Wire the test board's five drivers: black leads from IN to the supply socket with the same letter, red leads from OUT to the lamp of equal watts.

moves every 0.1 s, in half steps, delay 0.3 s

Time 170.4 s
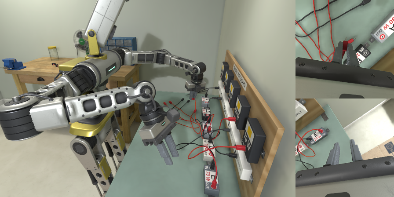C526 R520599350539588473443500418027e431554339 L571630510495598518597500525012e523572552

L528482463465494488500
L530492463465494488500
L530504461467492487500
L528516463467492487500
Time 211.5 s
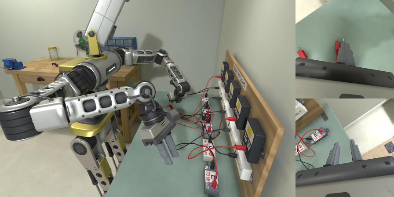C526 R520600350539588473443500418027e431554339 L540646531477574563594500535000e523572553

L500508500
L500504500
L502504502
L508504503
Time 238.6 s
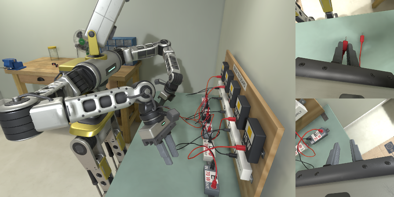C526 R520599350539588473443500418027e431554339 L519631489467591524558500582012e527554542

L549478412479502470500
L551484412479502472500
L553490412477502472500
L553494412477502470500
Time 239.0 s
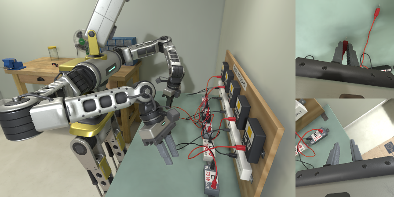C526 R520599350539588473443500418027e431554339 L530624470488599509559500581012e528549534

L551498412479500470500e501496454
L551502410479500470500
L553506410477502470500
L551512412477502470500
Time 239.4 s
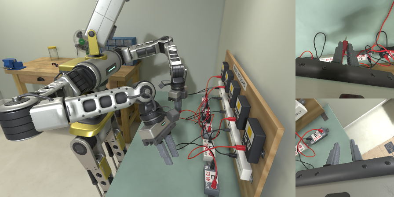C526 R520599350539588473443500418027e431554339 L543621448512599491560500580012e529548521

L552518414477502472500
L552524416479502472500
L552530420479502470500e494536444
L551536424477502470500e492544444
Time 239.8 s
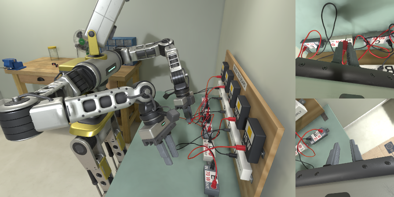C526 R520599350539588473443500418027e431554339 L552622431530592477561500579012e529550513

L546542439479502474500e492550459
L537546454484502480500
L527544471488500485500
L519540486493500489500
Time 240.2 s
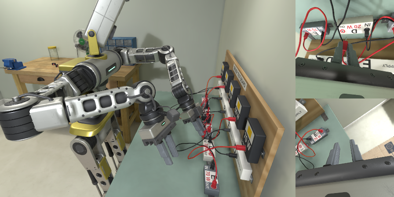C526 R520600350539588473443500418027e431554339 L565629411550577460562500578012e527561498

L512524497
hold
hold
hold
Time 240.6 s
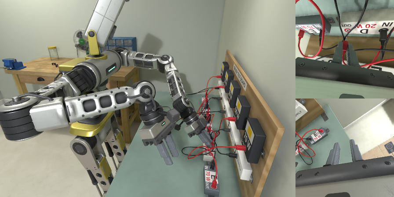C526 R520599350539588473443500418027e431554339 L570637405557569455563500578012e526569495

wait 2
L502502504
L505506506498500500500
L504514504
L500516500
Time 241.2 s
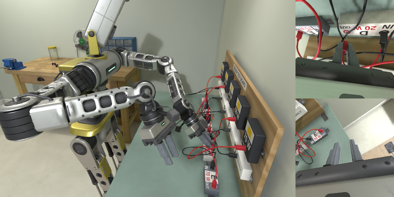C526 R520599350539588473443500418027e431554339 L570638406557568455563499578012e526570495

L489510487
L475504474
L468502467e489502469
L471500471e489498473
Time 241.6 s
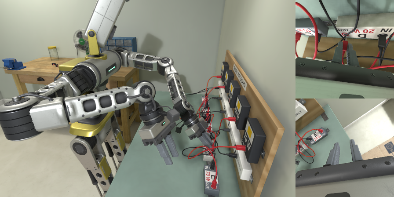C526 R520599350539588473443500418027e431554339 L571640406557568454563500578012e526572495

L493496493
L516494516
L527492527
L527490525
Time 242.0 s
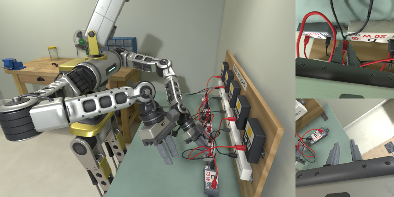C526 R520599350539588473443500418027e431554339 L565640400558568454562500578012e524572490

L518494516
L507498505
hold
hold
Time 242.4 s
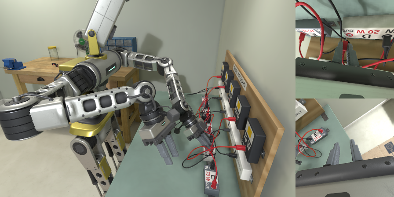C526 R520599350539588473443500418027e431554339 L569639405557568454563500578012e525571494

hold
hold
hold
hold
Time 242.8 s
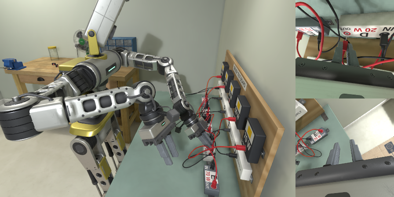C526 R520599350539588473443500418027e431554339 L570639405557568454563500578012e526571495

L497478506
L495456511
L499448506e507458509
L502456496
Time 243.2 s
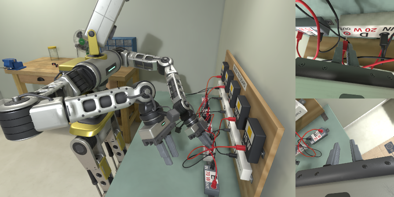C526 R520599350539588473443500418027e431554339 L570639405557568454563500578012e526571495

L506476483
L507498475
L506528481
L503550492
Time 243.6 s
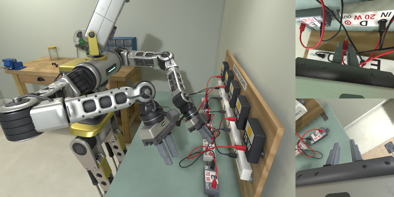C526 R520600350539588473443500418027e431555339 L570629406557568454563500578012e527564497

L500554500
L499546506
L496528517
L495512529e508494523
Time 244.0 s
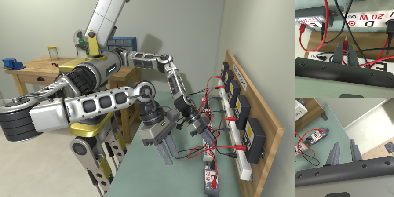C526 R520599350539588473443500418027e431555339 L571634403557568454563500578012e525568493

L494502535
L492500535
L494500535
L495498527
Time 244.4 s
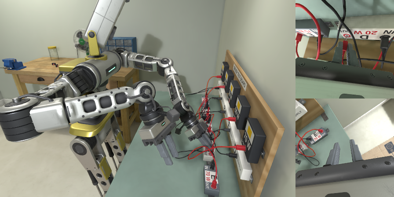C526 R520599350539588473443500418027e431554339 L570640406557568454563500578012e526572495

L500496502
L506492475
L508492461
L506494461
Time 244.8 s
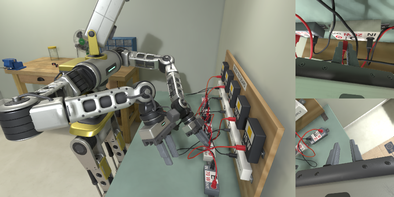C526 R520599350539588473443500418027e431554339 L569640413557568454563500578012e528570502

L504496478
L501498492
hold
hold
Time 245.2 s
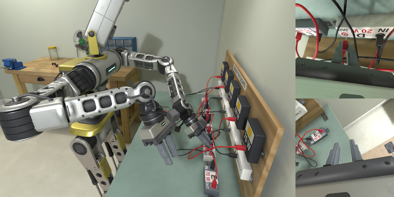C526 R520599350539588473443500418027e431554339 L570639406557568454563500578012e526571495

hold
hold
hold
hold
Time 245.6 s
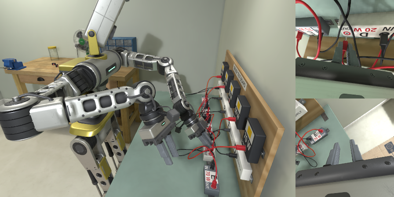C526 R520599350539588473443500418027e431554339 L570639406557568454563500578012e526571495

L500504500
L500508502502500502500
L500512502
L500512500500500500500
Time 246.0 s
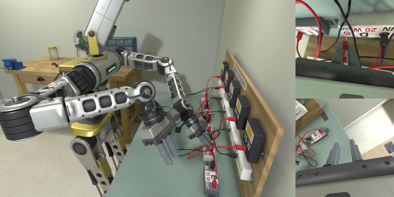C526 R520599350539588473443500418027e431554339 L570639406557568454563500578012e526571495

L500510500e499502492
L500512500
L500520500
L502530500
